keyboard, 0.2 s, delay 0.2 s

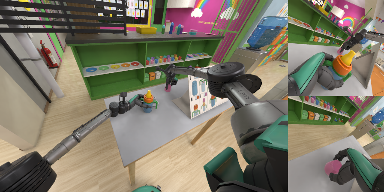R 236 454 670, 1 100 0, 60 0 80, 40, tips 16 19 124, 24 74 125, 6 74 125, -10 40 63, -21 39 57. L 60 423 438, 96 28 0, 0 0 -100, 49, tips 15 -12 124, 21 -75 125, 4 -77 125, -12 -78 122, -28 -73 109. Base. Head -27 33. Camera 490, 4 65 76, 100 -6 0

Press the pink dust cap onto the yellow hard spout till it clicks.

R> a12 r18 s9 q1 x16 ring 0 0 -2 little 0 0 -1 L> x15
